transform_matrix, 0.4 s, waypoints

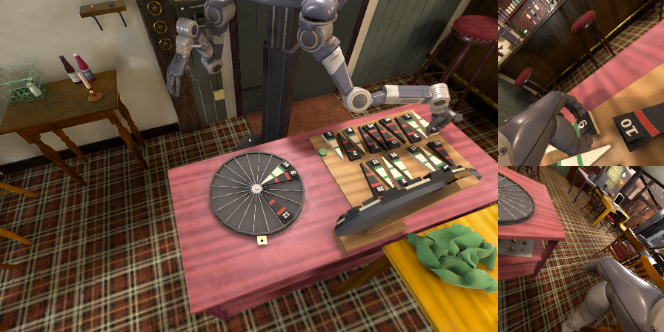R 335 -266 184, 0 0 -100, 100 0 0, 96, tips 15 -12 123, 21 106 124, 4 106 125, -13 107 122, -28 104 102. L -104 788 41, 0 0 -100, 76 -65 0, 40, tips 15 -19 124, 23 -74 125, 6 -75 126, -10 -41 66, -22 -39 59. Base. Camera 994 475 887, -49 -31 -82, -50 86 -3
right matrix: 0.001 1.000 -0.001 0.335 1.000 -0.001 0.000 -0.266 0.000 -0.001 -1.000 0.184; gripper: 0.096; thumb: 0.015 -0.012 0.123; index: 0.021 0.106 0.124; middle: 0.004 0.106 0.125; ring: -0.013 0.107 0.122; little: -0.028 0.104 0.102
left matrix: 0.654 0.757 0.004 -0.104 0.757 -0.654 0.000 0.788 0.003 0.003 -1.000 0.041; gripper: 0.040; thumb: 0.015 -0.019 0.124; index: 0.023 -0.074 0.125; middle: 0.006 -0.075 0.126; ring: -0.010 -0.041 0.066; little: -0.022 -0.039 0.059
base: 0.000 0.000 0.000

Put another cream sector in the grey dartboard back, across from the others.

right matrix: 0.001 1.000 -0.001 0.335 1.000 -0.001 0.001 -0.266 0.001 -0.001 -1.000 0.184
left matrix: 0.654 0.757 0.004 -0.104 0.757 -0.654 0.001 0.788 0.003 0.003 -1.000 0.041; gripper: 0.026; thumb: 0.015 -0.027 0.124; index: 0.023 -0.066 0.125; middle: 0.006 -0.066 0.126; ring: -0.010 -0.041 0.065; little: -0.022 -0.040 0.059
